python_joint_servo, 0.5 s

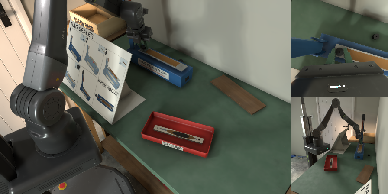R joints -35 44 86 2 30 -5, 571 286 103, 27 21 -94, 62 -78 0, 26. Torso joints 482. Base. Camera 144 -604 736, 29 64 -71, 87 -48 -7
arm.servo_j([-0.613, 0.771, 1.501, 0.037, 0.522, -0.090])
arm.gripper.move(0.026)
torso.move(0.482)
base.move(0.000, 0.000, 0.000)

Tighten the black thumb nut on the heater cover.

arm.servo_j([-0.632, 0.773, 1.519, -0.058, 0.504, 0.118])
arm.gripper.move(0.036)
